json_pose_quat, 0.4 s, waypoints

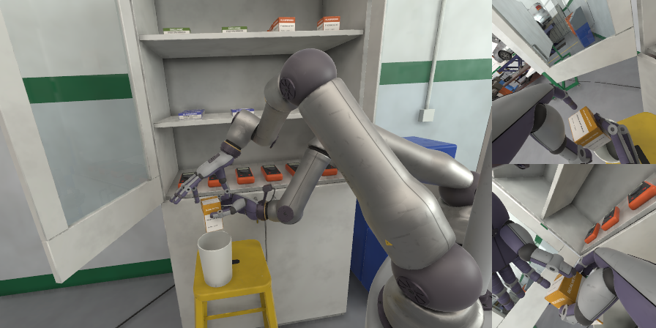R 568 267 918, 39 92 -8, 92 -40 -1, 49, tips 17 16 137, 25 81 138, 6 82 138, -15 82 134. L 557 271 966, 0 0 -100, -41 -91 0, 106, tips 17 -4 137, 27 -98 138, 5 -170 111, -22 -160 106. Camera -11 628 1264, 72 -64 -28, -68 -73 -5
{"right": {"position": [0.568, 0.267, 0.918], "rotation": [0.376, -0.616, -0.401, -0.565], "gripper": 0.049, "thumb": [0.017, 0.016, 0.137], "index": [0.025, 0.081, 0.138], "middle": [0.006, 0.082, 0.138], "ring": [-0.015, 0.082, 0.134]}, "left": {"position": [0.557, 0.271, 0.966], "rotation": [0.000, -0.978, 0.208, -0.002], "gripper": 0.106, "thumb": [0.017, -0.004, 0.137], "index": [0.027, -0.098, 0.138], "middle": [0.005, -0.170, 0.111], "ring": [-0.022, -0.160, 0.106]}}

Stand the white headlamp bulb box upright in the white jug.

{"right": {"gripper": 0.034, "thumb": [0.017, 0.030, 0.135], "index": [0.024, 0.073, 0.137], "middle": [0.005, 0.078, 0.137], "ring": [-0.015, 0.080, 0.133]}, "left": {"position": [0.555, 0.268, 0.953], "rotation": [0.000, -0.978, 0.207, -0.002], "gripper": 0.105, "thumb": [0.017, -0.005, 0.137]}}
